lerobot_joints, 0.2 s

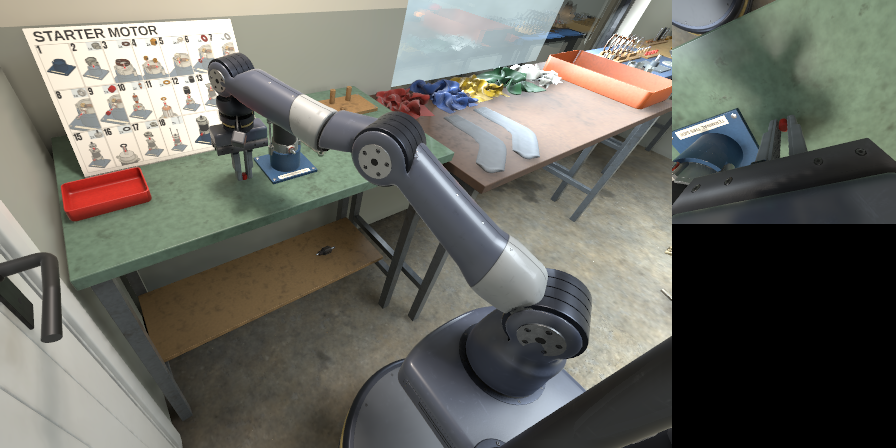R joints -26 67 14 0 99 -153, 653 292 875, 0 0 -100, 1 100 0, 13. Torso joints 351. Base. Camera 2 481 1353, 59 -43 -69, -51 -85 9
{"j1.pos": -26.1, "j2.pos": 66.8, "j3.pos": 14.2, "j4.pos": 0.2, "j5.pos": 98.9, "j6.pos": -153.3, "grip.pos": 12, "t1.pos": 350.6, "forward.pos": 0.0, "left.pos": 0.0, "turn_left.pos": 0.0}

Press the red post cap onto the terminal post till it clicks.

{"j1.pos": -26.5, "j2.pos": 61.4, "j3.pos": 19.5, "j4.pos": -3.6, "j5.pos": 99.1, "j6.pos": -150.1, "grip.pos": 7, "t1.pos": 350.7, "forward.pos": 0.0, "left.pos": 0.0, "turn_left.pos": 0.0}
